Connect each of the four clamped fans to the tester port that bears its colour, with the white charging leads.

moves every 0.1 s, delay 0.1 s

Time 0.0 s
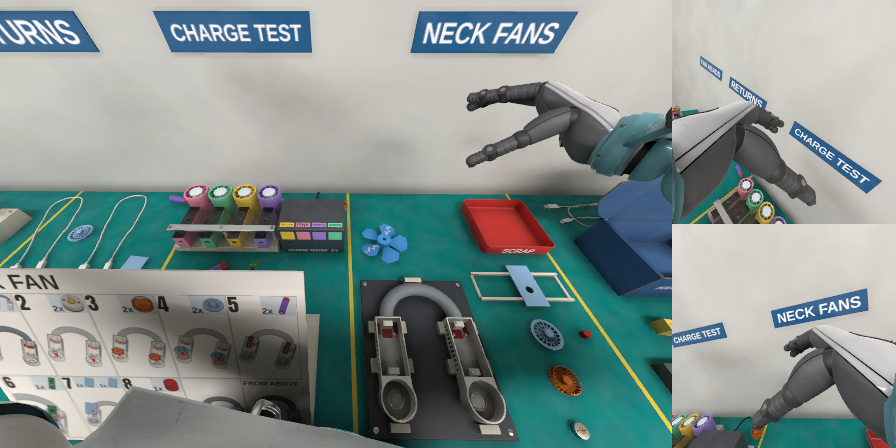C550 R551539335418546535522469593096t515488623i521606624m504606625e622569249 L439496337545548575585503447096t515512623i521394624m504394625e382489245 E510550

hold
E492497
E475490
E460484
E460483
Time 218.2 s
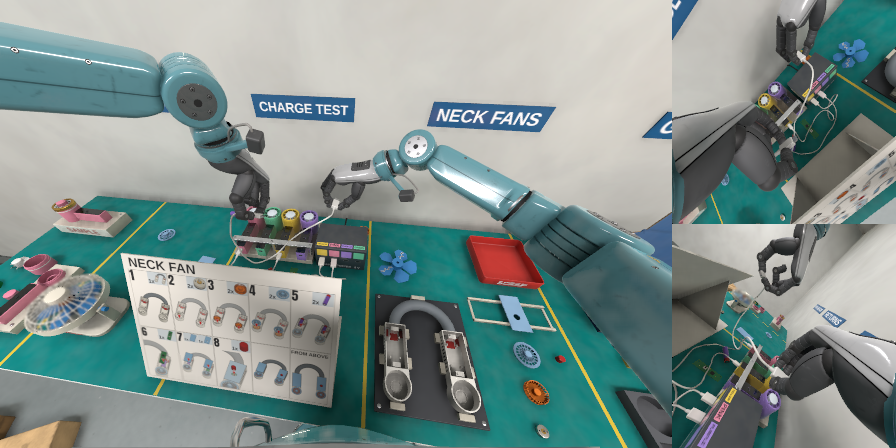C546 R499589359466594506407466515012t516534624i522561625m504561625e584560302 L459574329491588454482453413000t518465606i519444608m506455562e402503288 E500546

R504504501500501503500 L500502501502497500500
R508508501501501506500 L500504501504494499500
R513512501502502510500 L501507501506491498500
R517515501503503513500 L502509501508488498500
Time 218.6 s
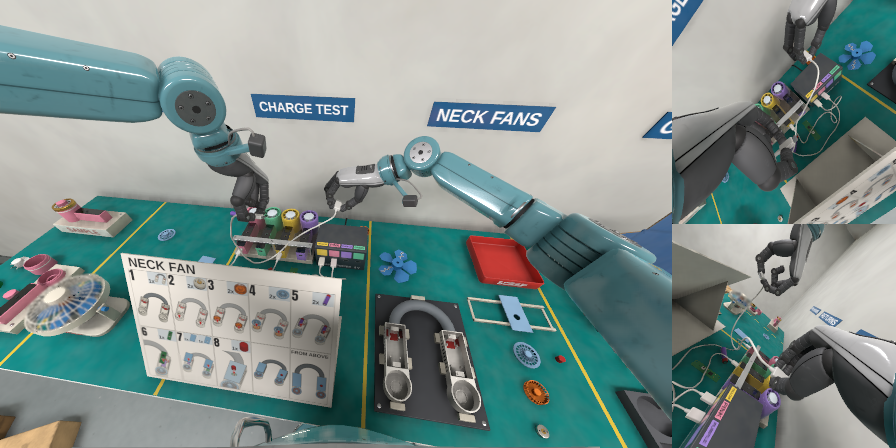C546 R503593360457590509412456517012t516534624i522561625m504561625e587564299 L460577330497591460491459409000t518465606i519444608m506455562e401503287 E500546

R520519502503505514500 L502511502510486498500e494503498
R522521502504507515500 L502512502511485497500e494505499
R523522502504509514500 L502513502511485497500e495506500
R523522501504511513500 L503513502510485497500e496510503
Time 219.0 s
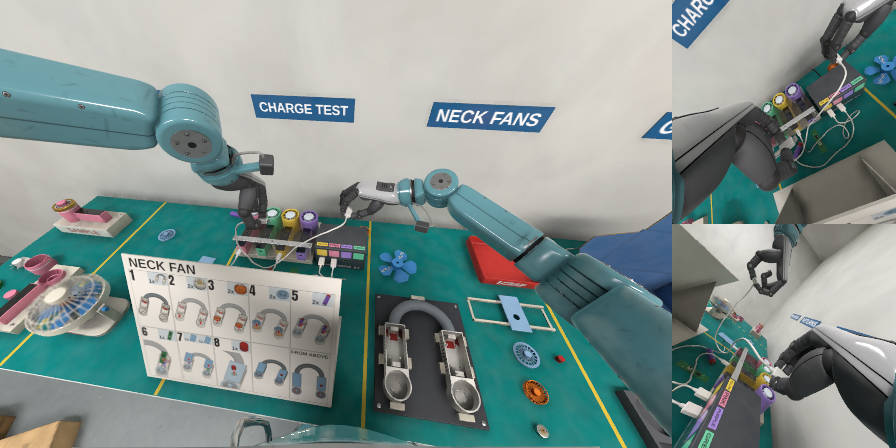C546 R511601361441578519425438523012t516534624i522561625m504561625e593577289 L461582332507596475510474404000t518465606i519444608m506455562e399504286 E500546

R522522502504512512500 L503512502510484497500e499510505
R521522502504513510500t503516495i499491497m500493497 L502512502511484498500
R521522501503515508500 L502514501510484498500
R521521501503516506500 L503515501509483498500
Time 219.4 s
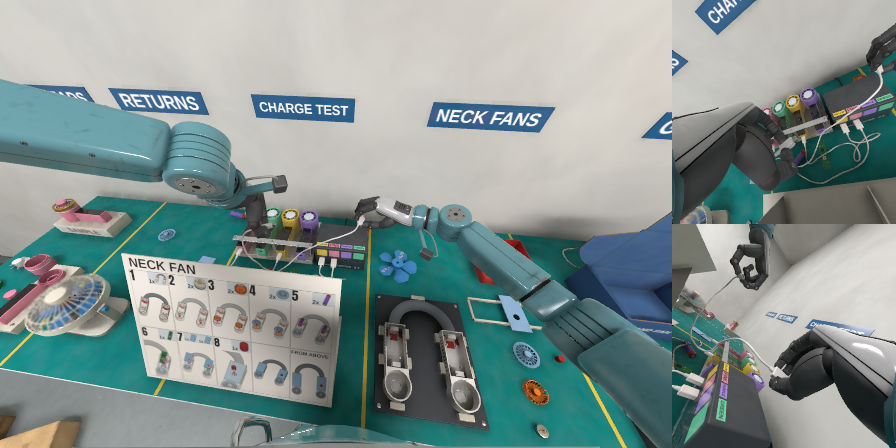C546 R519609363436569533439427532012t517534624i521561625m504560625e595589277 L462587333514599490529486405000t518465606i519444608m506455562e400508289 E500546

R520520501502517505500 L504516502509483499500
R518519501502517503500 L504518503508482500500
R516518501502515501500e500514478 L504519503506482501500
R514515501501513500500 L504520503504482502500
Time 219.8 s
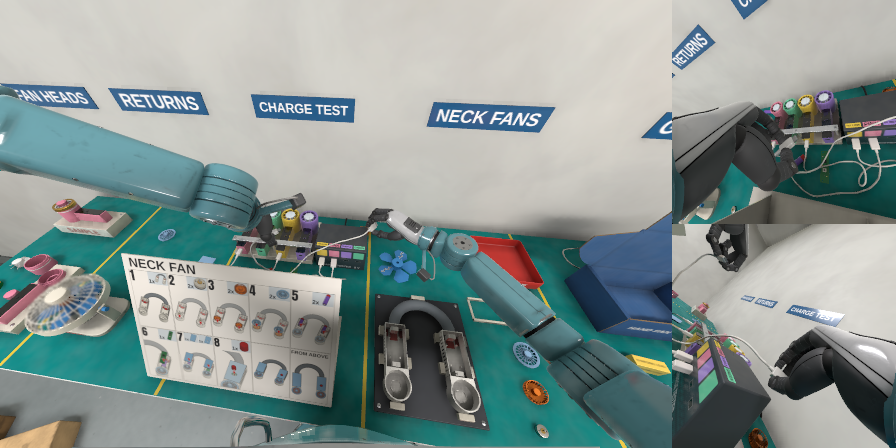C546 R528618364444565551452424543012t517534624i521561625m504560625e595597266 L464595335514599506555497416000t518465606i519444608m506455562e407512295 E500546

R510511501500510500500t500516495i499490497m500495498 L504522504503481502500e524525519
R507507501500507500500 L505523504502481502500
R503503500500504500500 L504524504500481503500
L505524504499482504500e525531514
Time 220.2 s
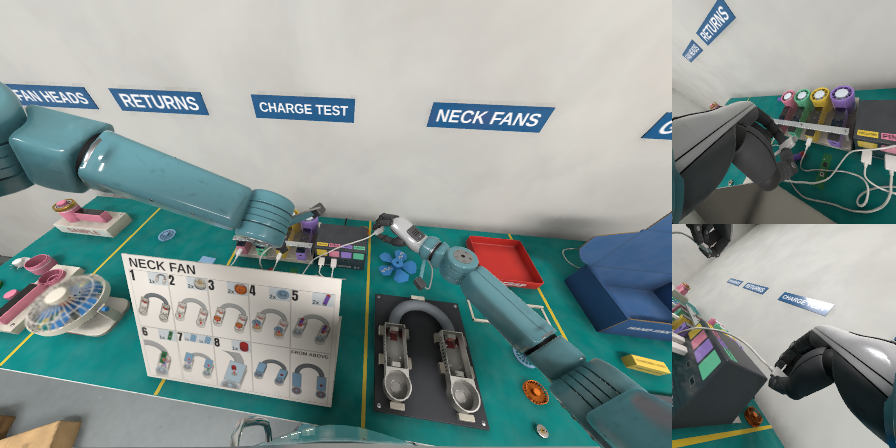C546 R531621364448565556456424548012t517534624i521561625m504560625e595599262 L465604337509599511574501432000t518465606i519444608m506455562e418522303 E500546

R500500500 L505525504498482504500e524534512
L504526504496482504500
L505524505496482504500
L505525505496482504500
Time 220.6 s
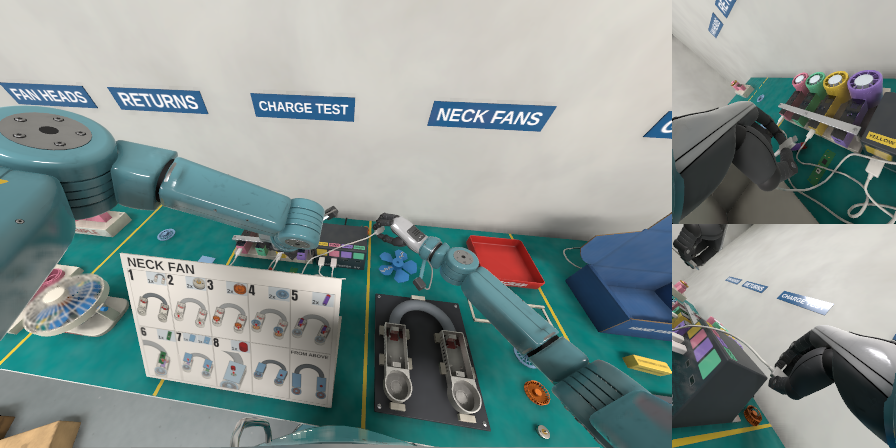C546 R531620364449565556456424548012t517534624i521561625m504560625e596599262 L467616338500600506590503457000t518465606i519444608m506455562e428534307 E500546

L505525505496482504500
L504526505496483504500
Rt499516494 L504529506496485504500t503487493i503515490
L504532508497487503500
